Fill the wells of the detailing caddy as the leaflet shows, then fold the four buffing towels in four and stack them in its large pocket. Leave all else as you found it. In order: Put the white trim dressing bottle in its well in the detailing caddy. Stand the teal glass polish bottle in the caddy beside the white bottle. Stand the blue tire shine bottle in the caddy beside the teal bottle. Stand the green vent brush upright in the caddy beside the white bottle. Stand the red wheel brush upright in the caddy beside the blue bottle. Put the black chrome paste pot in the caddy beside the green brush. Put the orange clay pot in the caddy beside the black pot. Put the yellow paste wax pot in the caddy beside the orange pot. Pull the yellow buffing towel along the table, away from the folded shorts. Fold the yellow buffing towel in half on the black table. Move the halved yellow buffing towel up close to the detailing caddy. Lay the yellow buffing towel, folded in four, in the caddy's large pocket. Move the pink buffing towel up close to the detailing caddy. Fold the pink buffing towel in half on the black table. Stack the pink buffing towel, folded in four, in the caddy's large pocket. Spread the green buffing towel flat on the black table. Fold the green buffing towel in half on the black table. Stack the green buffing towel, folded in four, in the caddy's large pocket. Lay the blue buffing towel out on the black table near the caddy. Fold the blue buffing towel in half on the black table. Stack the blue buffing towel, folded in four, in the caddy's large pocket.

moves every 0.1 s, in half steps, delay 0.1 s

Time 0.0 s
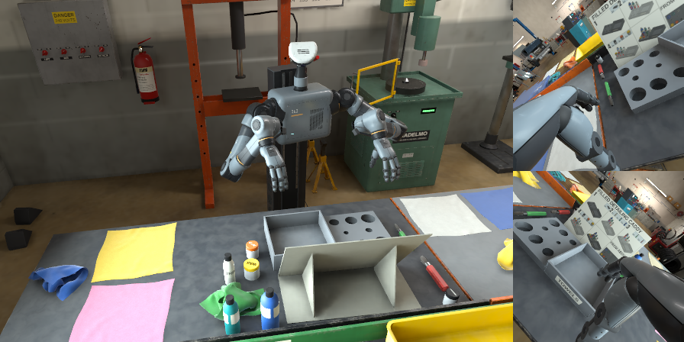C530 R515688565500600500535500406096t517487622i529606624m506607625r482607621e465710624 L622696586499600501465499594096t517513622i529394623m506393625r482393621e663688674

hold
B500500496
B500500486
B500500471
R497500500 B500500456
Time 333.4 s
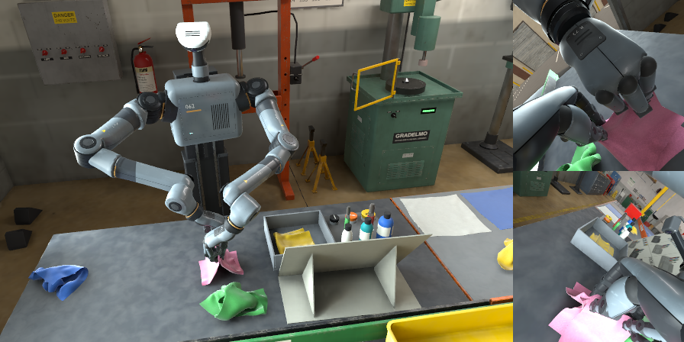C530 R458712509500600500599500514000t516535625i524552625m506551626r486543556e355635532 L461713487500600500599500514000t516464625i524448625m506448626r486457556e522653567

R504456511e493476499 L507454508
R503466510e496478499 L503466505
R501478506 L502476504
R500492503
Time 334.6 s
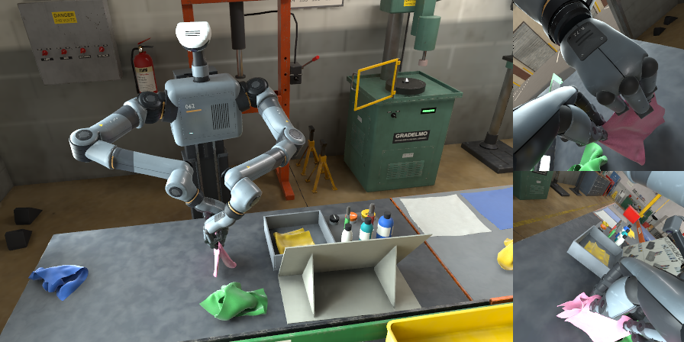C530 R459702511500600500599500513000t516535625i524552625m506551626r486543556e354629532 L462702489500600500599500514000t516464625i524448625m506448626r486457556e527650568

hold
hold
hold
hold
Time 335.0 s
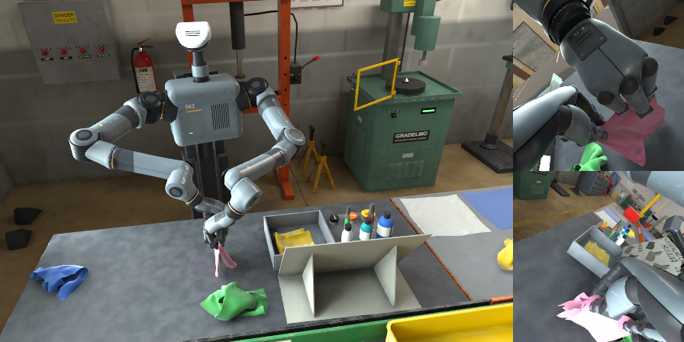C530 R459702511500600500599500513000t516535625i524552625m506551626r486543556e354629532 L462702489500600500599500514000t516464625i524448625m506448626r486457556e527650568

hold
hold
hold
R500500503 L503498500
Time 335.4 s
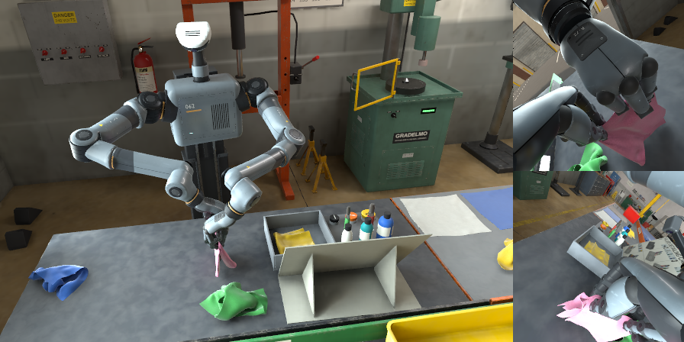C530 R459702511500600500599500513000t516535625i524552625m506551626r486543556e354629532 L462702489500600500599500514000t516464625i524448625m506448626r486457556e527650568

R503494505 L505492504
R508486512 L511484509
R517472521 L519472518
R524460527 L526460526
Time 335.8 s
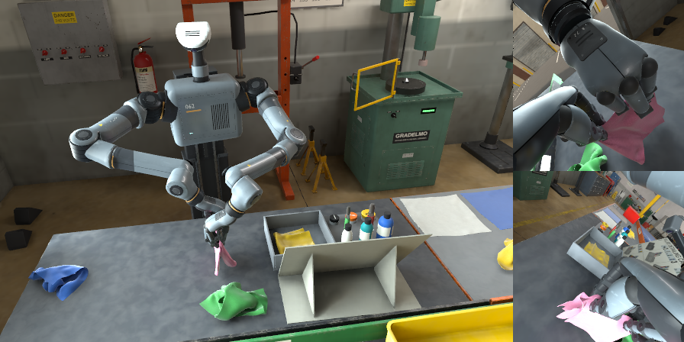C530 R460700512500600500599500514000t516535625i524552625m506551626r486543556e354629532 L463700490500600500599500514000t516464625i524448625m506448626r486457556e529650569

R529454534 L529452531
R531452535 L532452533
R532452533 L533452532
R535452533 L535452530501500498500
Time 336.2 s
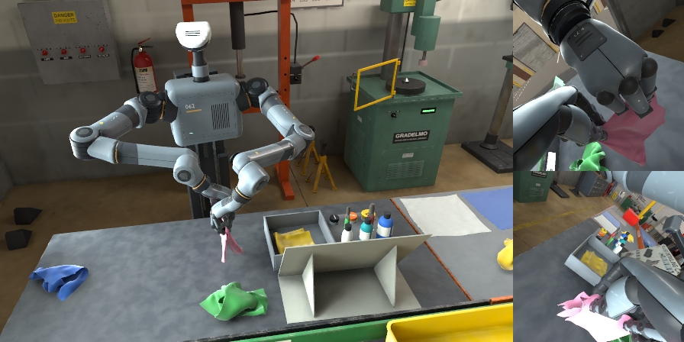C530 R466691519500600500599500513000t516535625i524552625m506551626r486543556e356627530 L469691496499600500599501514000t516464625i524448625m506448626r486457556e538648573

R542456531501500498500 L543456529
R550462530 L552464528501500496500
R560472527501500496500e547500479 L560472525501500496500
R569482522e553506478 L569480519501500496500
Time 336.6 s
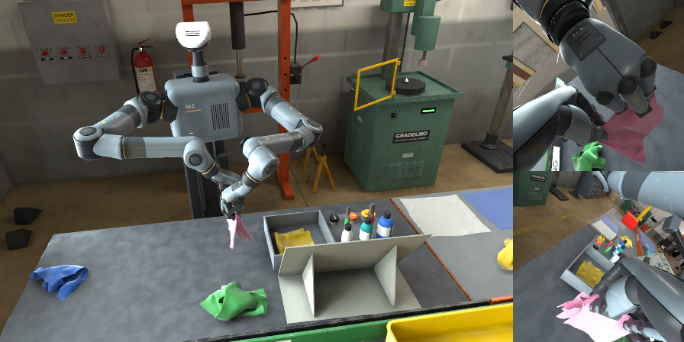C530 R475681525501600500599499514000t516535625i524552625m506551626r486543556e362625527 L478682502501600500599499514000t516464625i524448625m506448626r486457556e546645579

R573492517502500494500e562514480 L573490515502500494500
R574496513501500493500e562516483 L575496512502500494500
R574498513501500493500e562514486 L577500510502502494500
R577500513501500493500 L577500510501500493500
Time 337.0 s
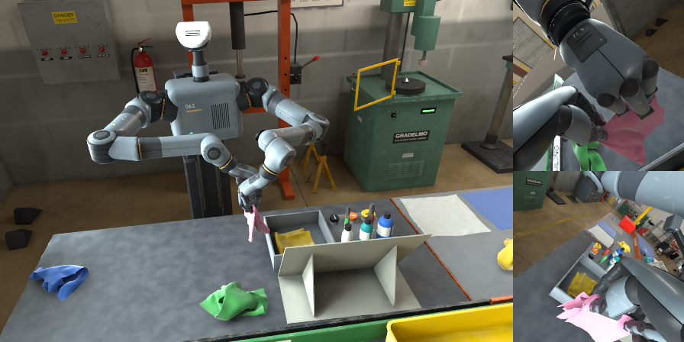C530 R490679529504600501599496514000t516535625i524552625m506551626r486543556e375627522 L493679506504600501599496514000t516464625i524448625m506448626r486457556e553642586

R577500513501500493500 L577500510501500493500e523480526
R576500514501500493500 L577500510501500493500
R574502513502500491500 L577500510502500491500
R572504512500500490500 L574504510502500491500
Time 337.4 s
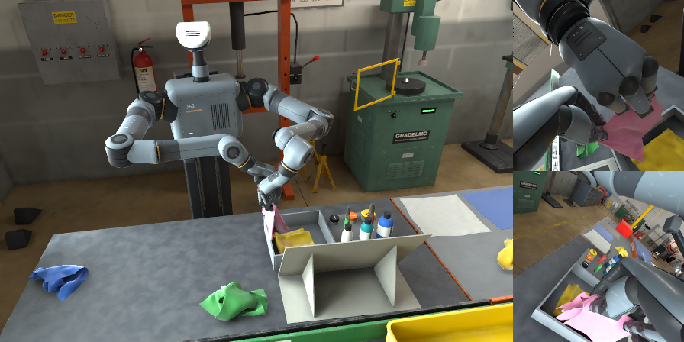C530 R507679531508600501599491514000t515535625i524552625m506551626r486543556e389630521 L510679508509600501599491514000t516464625i524448625m506448626r486457556e557639591

R568506511500500490500 L568506508502500491500
R564510510502500488500 L565508508500500490500
R558514511502500488500 L558512508502500488500
R554516510500500487500 L553516507503500487500
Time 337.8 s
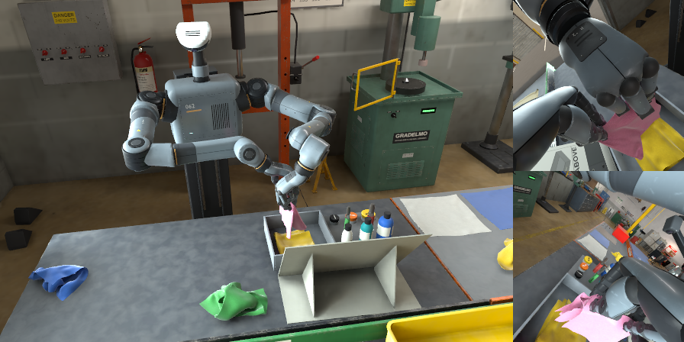C530 R522680533515599503598485514000t515535625i524552625m506551626r486543556e401634522 L525680510515599502598485514000t516464625i524448625m506448626r486457556e560637595

R548518507501502486500 L549518506503500487500
R543522507501502486500 L546520506501500486500
R542524508501500486500 L543520507501500486500
R542522508501500486500 L542520505503500487500
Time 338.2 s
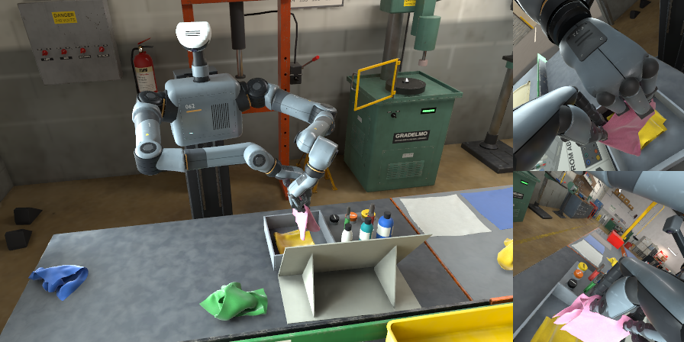C530 R533684535524597503596476513000t515535624i524552625m506551626r486543556e409640525 L536684512524597503596475513000t516464625i524448625m506448626r486457556e561637597

R542522508501500486500 L542522505503500487500
R541522507501500486500 L542520505500500487500
R541522507503500487500 L540520504500500487500
R538522507502500488500 L537518504502500488500
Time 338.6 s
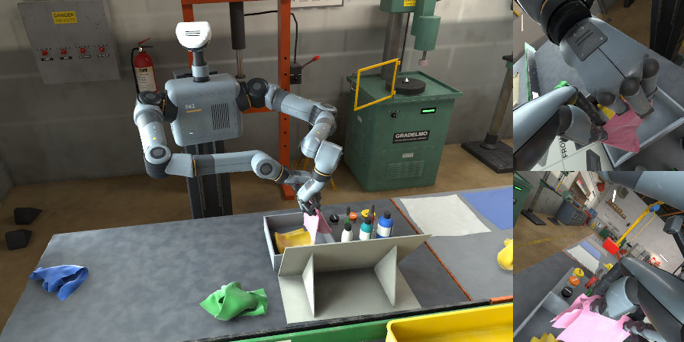C530 R542688536533594505593466513000t515535624i524552625m506551626r486543556e414646528 L546689513533594505593466513000t516464625i524448625m506448626r486457556e562637598

R529516505500500490500 L527514504502500491500
R517510504501500493500 L516508502501500493500
L507502501
hold
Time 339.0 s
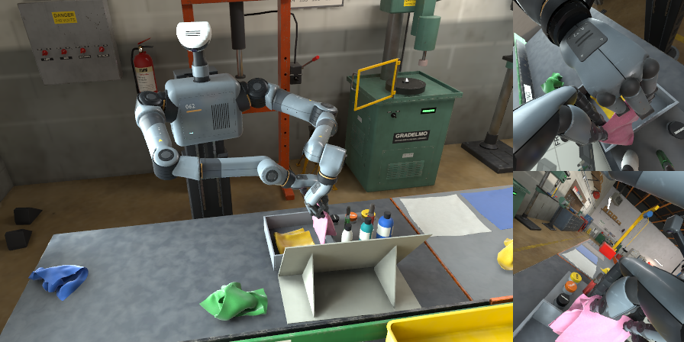C530 R549692537540592506591460513000t515535624i524552625m506551626r486543556e419649531 L552692514540592506591460513000t516464625i524448625m506448626r486457556e562637599

hold
hold
hold
hold
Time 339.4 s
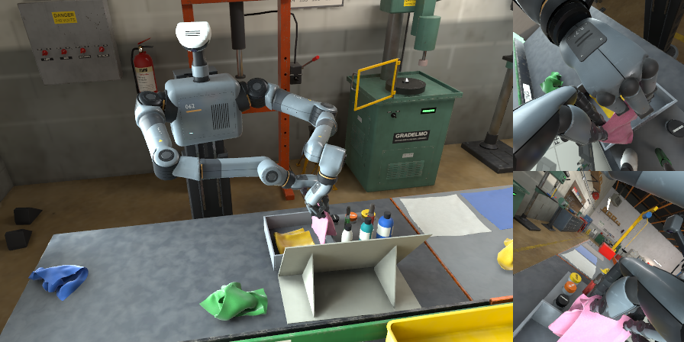C530 R549692537540591506591460513000t515535624i524552625m506551626r486543556e419649532 L552692514540591506590459513000t516464625i524448625m506448626r486457556e562637599

L498500499
hold
hold
hold
